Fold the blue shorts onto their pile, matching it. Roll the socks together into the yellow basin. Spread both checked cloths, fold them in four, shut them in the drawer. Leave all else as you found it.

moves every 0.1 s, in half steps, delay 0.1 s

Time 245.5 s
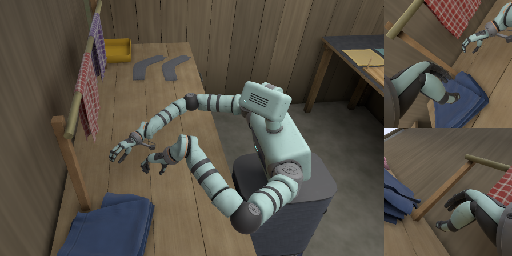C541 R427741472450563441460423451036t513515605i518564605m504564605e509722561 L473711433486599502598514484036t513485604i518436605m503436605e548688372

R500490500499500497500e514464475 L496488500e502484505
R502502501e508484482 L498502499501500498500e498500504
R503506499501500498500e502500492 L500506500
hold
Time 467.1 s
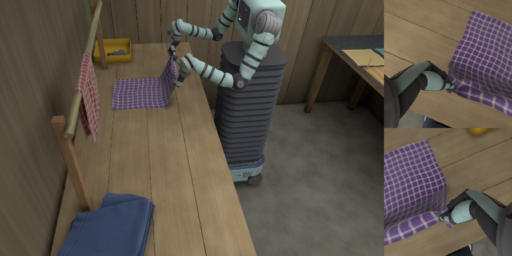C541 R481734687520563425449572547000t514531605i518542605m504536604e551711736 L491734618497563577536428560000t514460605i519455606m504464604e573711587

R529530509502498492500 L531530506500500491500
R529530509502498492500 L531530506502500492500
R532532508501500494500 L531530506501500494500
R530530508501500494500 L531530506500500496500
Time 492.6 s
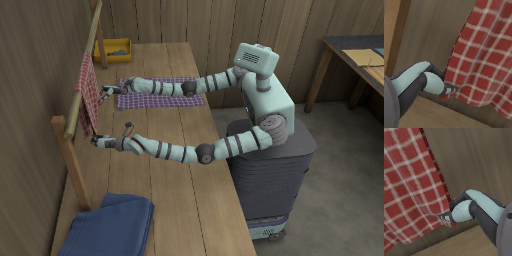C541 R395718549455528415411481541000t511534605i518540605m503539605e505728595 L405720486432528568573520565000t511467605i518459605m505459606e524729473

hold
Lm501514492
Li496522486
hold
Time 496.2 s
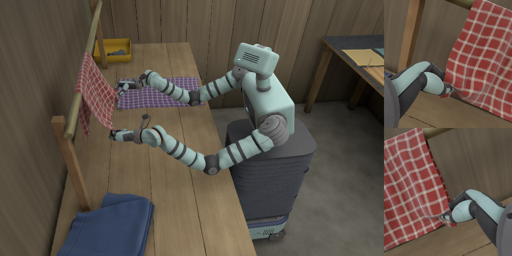C541 R415714553457533416410488541000t511535605i518540605m503539605e513745598 L424714488435533568575513565000t509465604i518463604m503459606e531745473

R506460501e510454494 L506460501e509456509
R508452502e512442495 L506452501e509444509
R504446500e510436494 L504446500499500502500e510436508
R503450499e509436496 L504450500e510438508
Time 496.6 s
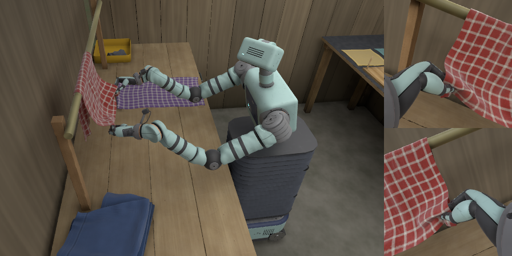C541 R415704553457533416410487541000t511535605i518540605m503539605e515733596 L425704489435533568575514565000t509465604i518463604m503459606e533734475

R502458501e511440497 L502458501e511440506
R502462501e512442500 L502462501e511442506
R502462501e512442500 L502462501e509442505
R502460501e510444499 L502460501e509442505
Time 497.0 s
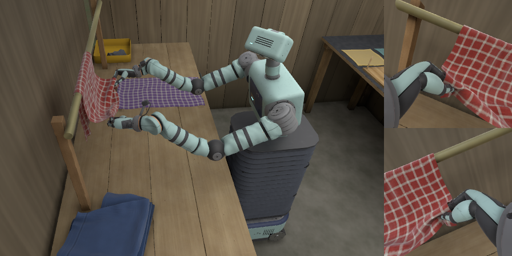C541 R415694553458533416410487541000t511535605i518540605m503539605e517720596 L425694489434533568575514565000t509465604i518463604m503459606e535721476

R502462501e510444499 L503462499e507444504
R502464501e510444499 L501464498e509444505
R503464499e510444499 L501464498501500498500e509442505
R501464498e508444498 L502464501e507442504
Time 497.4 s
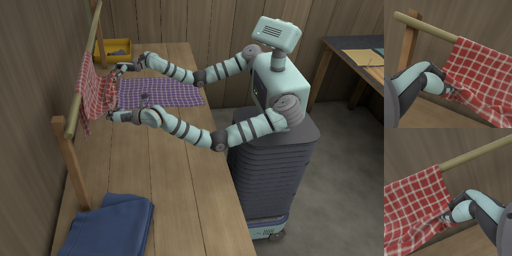C541 R415686553458533416410488541000t511535605i518540605m503539605e519708596 L425686488435533568575514565000t509465604i518462604m503459606e537708477

R500466500e508444498 L502466501e507446504
R502466501e508446498 L500466500e507446504
R502468501e508446498 L500468500e506446506
R500476500e508448498 L502476501e508450507
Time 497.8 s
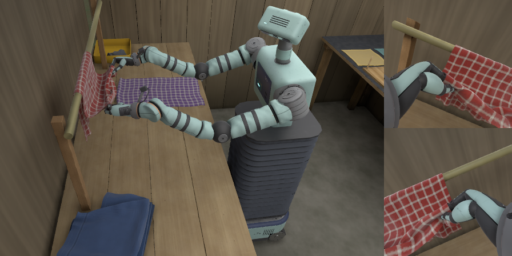C541 R415678553458533416409488541000t511535605i518540605m503539605e521696595 L425678488435533568575513565000t509465604i518462604m503459606e539697478

Re505466498 L502490501e504468505
R502500501 L502500501501500498500
L500502500
hold
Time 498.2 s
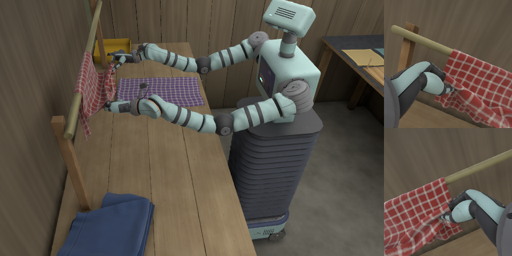C541 R415677553458533416409488541000t511535605i518540605m503539605e522693595 L425677489435533568575512565000t509465604i518462604m503459606e539693478

hold
hold
hold
hold
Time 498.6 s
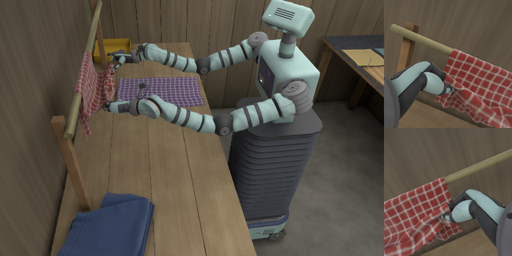C541 R415677553458533416410488541000t511535605i518540605m503539605e522693595 L424676488435533568575512565000t509465604i518463604m503459606e539693478

hold
hold
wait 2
R514498503499500497500 L516498500501500498500e507512492
R529498505501500494500e507524516 L531500501500500496500e514526483
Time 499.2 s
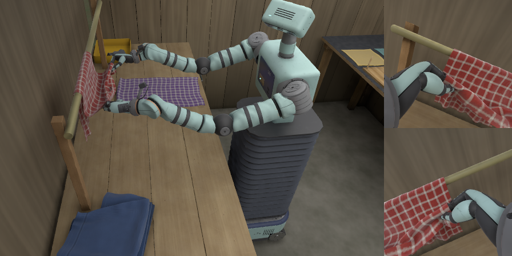C541 R416677553458533416409488541000t511535605i518540605m503539605e522694595 L425677488435534568575512565000t509465604i518463604m503459606e540694478

R546500507502500492500e514536519 L547500506500500491500e521536475
R559502510501500489500e517542523 L557502509501500489500e523540479
R563504510502500488500e518538526 L561504509502500488500e524540490
R561508509502498488500e519536520 L561506509502500488500
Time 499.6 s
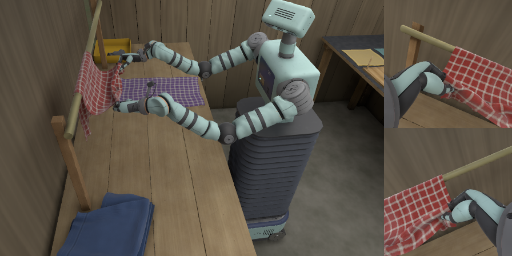C541 R427678555460538417409495541000t511535605i518540605m503539605e526703600 L437678490437538568575506566000t509465604i518463604m503459606e545703474

R559510510502498488500e519534511 L561508509502500488500e523534495
R559510510502500488500 L560510508502502488500e523528479
R560510508502500488500 L558512507501502487500e522524480
R560512508501498487500e518524517 L560512508501500487500e520526493
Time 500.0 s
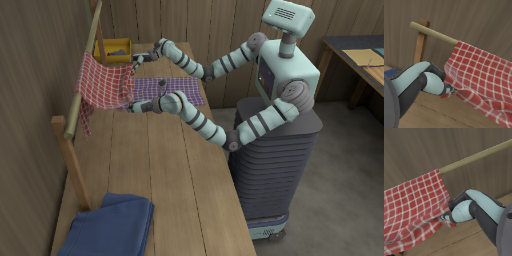C541 R439680557463542417409502542000t511535605i518540605m503539605e531710602 L449680491441542569575498566000t509465604i518463604m503459606e550710471

R559512510501498487500i496476485e515520531 L557512509502500488500
R557514509502498488500e515520522 L556514510502502488500
R556516510502500488500 L557514509502502488500
R555516508502500488500 L556514506501500489500
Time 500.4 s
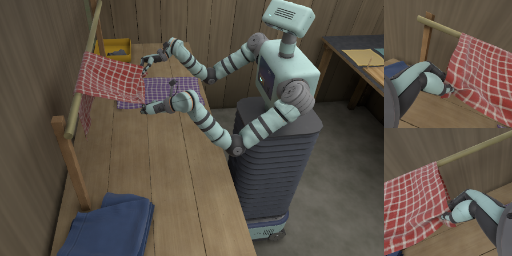C541 R452683559467546418410510542000t511535605i518540605m503539605e535715606 L462684493445546569575490566000t509465604i518463604m503459606e555716472

R555516508501498489500 L555516508500500491500e523518483
R555518508502498492500 L555518508500502491500e526518473
R555520508502498492500 L553522507500502491500e527522485
R552522508502500492500e524522522 L553524507502500492500
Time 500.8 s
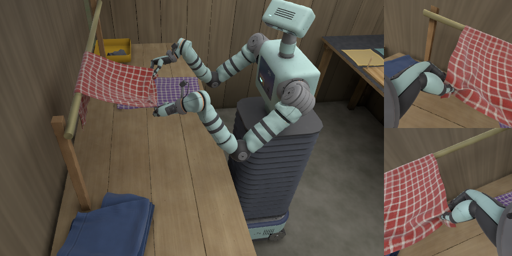C541 R464688561471549418410516541000t511535605i518540605m503539605e540721607 L473688495448549570574485566000t509465604i518463604m503459606e561721469

R552526510501500494500e524518539 L552524508502500492500
R552528508499498493500e527522529 L552526510499502493500
R552530508500498491500 L552530510499502493500
R551532507502500492500 L551532507502500492500
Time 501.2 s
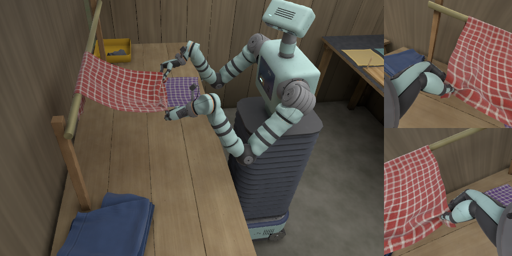C541 R475694563473551418411520541000t511535605i518540605m503539605e546726612 L485694497450551570573481566000t509465604i518463604m503459606e568727469

R551534507502500492500 L551534507502500492500
R551534507502498492500 L551534507501500494500
R549536506501498494500 L549534506499502493500
R546536507501500494500 L546536507500502491500e543518489
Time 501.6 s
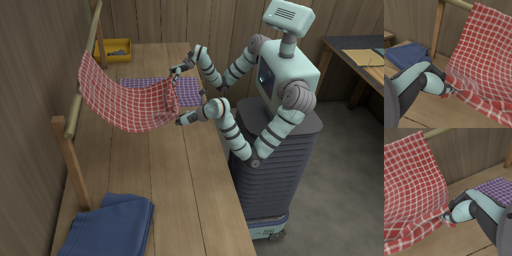C541 R486702564476553419412524541000t511535604i518540605m503539605e555732614 L496702498453553571572477566000t509465604i518463604m503459606e577733471

R537530507501500494500 L538530505501500494500e537514486
R528520504 L528522504500500496500e527510492
R515512502 L514512503
R506504501501500498500
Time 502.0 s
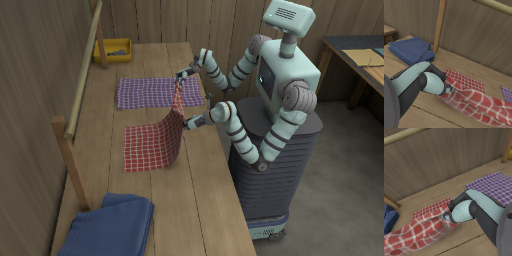C541 R492706565477554419413526542000t511535604i518540605m503539605e562735615 L502707499455554571571474565000t509465604i518463604m503459606e583735469

hold
hold
L503500499
hold
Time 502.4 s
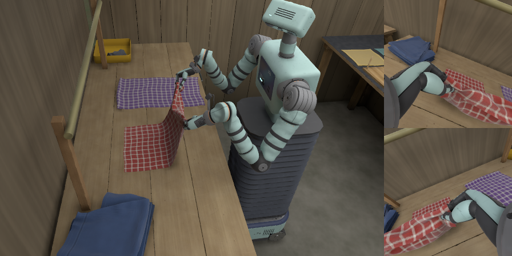C541 R492706565478554419413526542000t511535604i518540605m503539605e562735615 L501707499455554571571474565000t509465604i518463604m503459606e583735469

hold
hold
hold
hold
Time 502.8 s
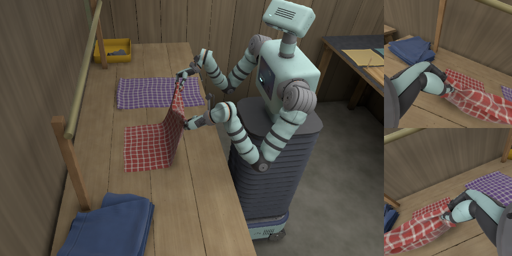C541 R492706565478554419413526542000t511535604i518540605m503539605e562735615 L502707499455554571571474565000t509465604i518463604m503459606e583735469

hold
hold
hold
hold
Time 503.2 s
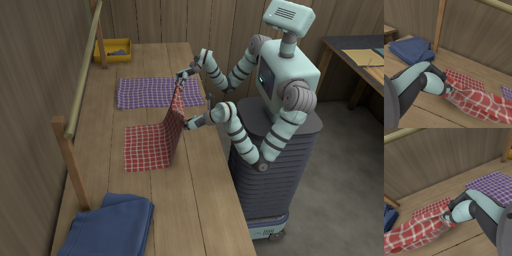C541 R492706565478554419413526542000t511535604i518540605m503539605e562735615 L502707499455554571571474565000t509465604i518463604m503459606e583735469

hold
hold
hold
hold
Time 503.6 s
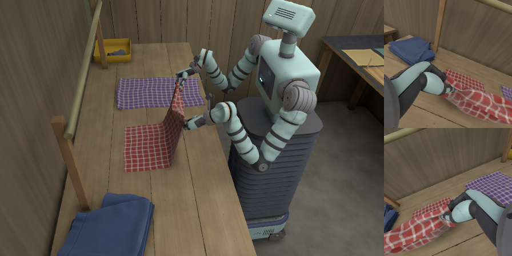C541 R492706565478554419413526542000t511535604i518540605m503539605e562735615 L502707499455554571571474565000t509465604i518463604m503459606e583735469

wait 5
R491492500 L494490499
R481482497499500502500 L483480498501500503500
R472472496498500504500 L471472495500500504500
R463464496500500504500 L463466493500500504500
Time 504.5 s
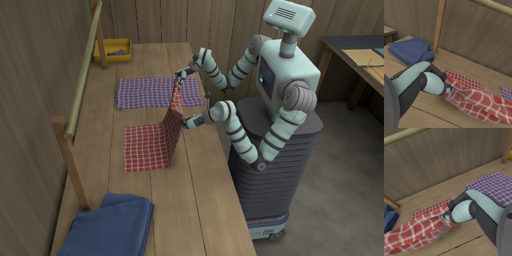C541 R489704564477554419413526542000t511535604i518540605m503539605e557733614 L499704498454554571571474565000t509465604i518463604m503459606e579733468

R459460496500500504500 L458462493500500504500
R459458496499500506500 L458458493499500506500
R460460494499500506500 L460458494499500506500
R460460494499500506500 L462460495499498506500
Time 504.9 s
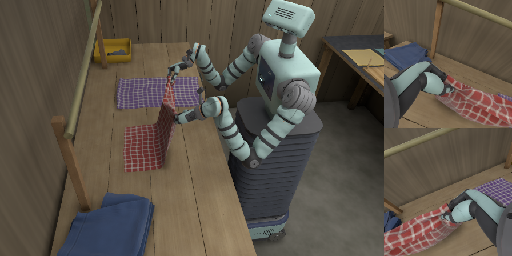C541 R479695563476553419412523541000t511535604i518540605m503539605e547727613 L489695497453553571573478565000t509465604i518463604m503459606e569727467

R462460495499502506500 L463460493499498506500
R462460495499502506500 L461460492499500506500
R460460494 L460460494499500506500
R460460494499500506500 L460460494
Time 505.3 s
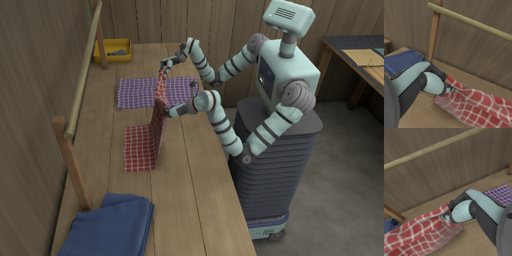C541 R470687562473551418411520541000t511535604i518539605m503539605e539719611 L480687495451551570573481565000t509465604i518463604m503459606e560720467

R462458495499500506500 L460460494499500506500
R462458495499500506500 L462460495501500507500
R462458495498500508500 L463458493500498509500
R462456495497502510500 L463456493499498511500
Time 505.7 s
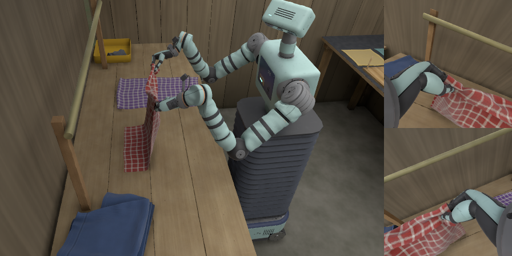C541 R460678560472550418410516541000t511535604i518539605m503539605e532712609 L470678494449549570574484565000t509465604i518463604m503459606e553712467

R462454495499502511500 L463452493499500511500
R463452496499500511500 L463452493499500511500
R464452494499500511500 L464452494499500511500
R464452494499500511500 L463452496499500511500
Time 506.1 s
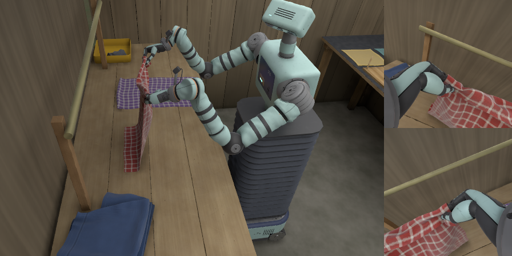C541 R451667559468547417409510541000t511535604i518539604m503539605e526703608 L461668492445546570575490565000t509465604i518463604m503459606e547703466

R464452494499502511500 L462452495499498511500
R462454495496502511500 L463454493499498511500
R462456495496500511500 L463458493499500511500
R462458495499500511500 L462460495499500511500
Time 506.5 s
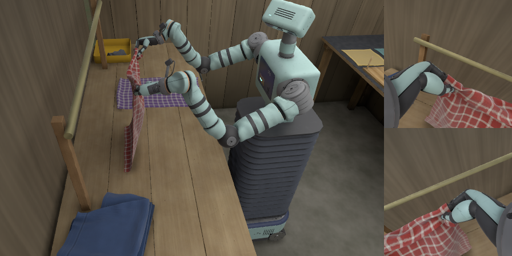C541 R442657558465543417409504541000t511535604i518539604m503540606e522694606 L452658491442543569575497566000t509465604i518463604m503459606e543694467

R460464494499500511500 L462464495499498511500
R460468494499502511500 L460468494499498511500
R458474493497502510500 L458474493500498512500
R455478494496502511500 L456480492500498512500
